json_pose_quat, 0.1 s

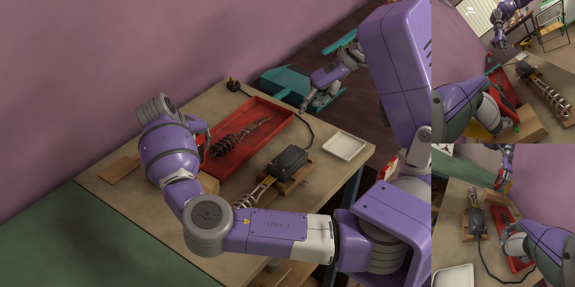R 490 -261 984, 0 0 -100, 60 80 0, 0, tips 33 78 94, 29 110 122, 6 40 64, -10 37 59. L 583 152 1006, 1 -6 -100, -11 99 -6, 35, tips 16 -22 124, 21 -72 125, 4 -73 125, -13 -67 121. Base. Camera -154 909 1926, 51 -57 -64, -74 -68 2
{"right": {"position": [0.490, -0.261, 0.984], "rotation": [0.001, -0.319, -0.948, 0.000], "gripper": 0.000, "thumb": [0.033, 0.078, 0.094], "index": [0.029, 0.110, 0.122], "middle": [0.006, 0.040, 0.064], "ring": [-0.010, 0.037, 0.059]}, "left": {"position": [0.583, 0.152, 1.006], "rotation": [0.005, -0.055, 0.998, -0.029], "gripper": 0.035, "thumb": [0.016, -0.022, 0.124], "index": [0.021, -0.072, 0.125], "middle": [0.004, -0.073, 0.125], "ring": [-0.013, -0.067, 0.121]}, "base": [0.000, 0.000, 0.000]}

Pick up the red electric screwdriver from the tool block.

{"right": {"index": [0.028, 0.110, 0.122], "ring": [-0.010, 0.037, 0.058]}, "left": {"position": [0.583, 0.152, 1.014], "rotation": [0.005, -0.055, 0.998, -0.033], "gripper": 0.020, "thumb": [0.023, -0.078, 0.091], "index": [0.020, -0.037, 0.111], "middle": [0.004, -0.053, 0.118], "ring": [-0.012, -0.061, 0.119]}}
